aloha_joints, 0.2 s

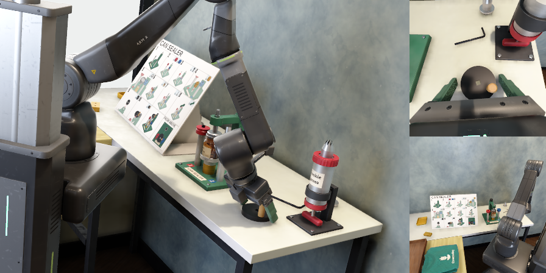R joints 91 54 94 75 30 58, 139 -492 17, 47 -35 -81, -60 -80 0, 96. Torso joints 494. Base. Camera -1194 -546 642, 93 15 -33, 21 -97 14
[1.594, 0.951, 1.643, 1.313, 0.519, 1.017, 0.87, 0.494, 0.000, 0.000, 0.000]

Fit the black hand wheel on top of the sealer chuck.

[1.592, 0.951, 1.641, 1.310, 0.519, 1.023, 0.51, 0.494, 0.000, 0.000, 0.000]
